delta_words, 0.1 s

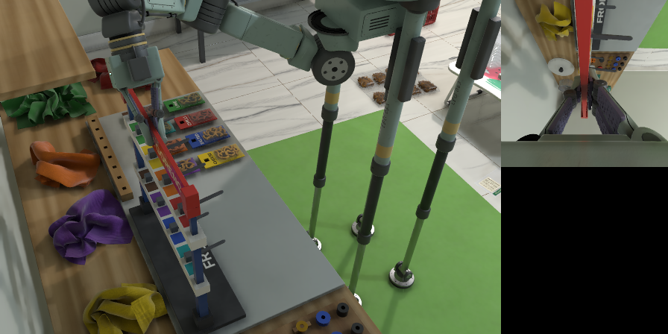R -170 595 726, 22 86 -45, 90 0 44, 7. Base. Camera 1742, 0 68 73, 100 0 0

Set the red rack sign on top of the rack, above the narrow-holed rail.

R down 3 close 7 B500500500
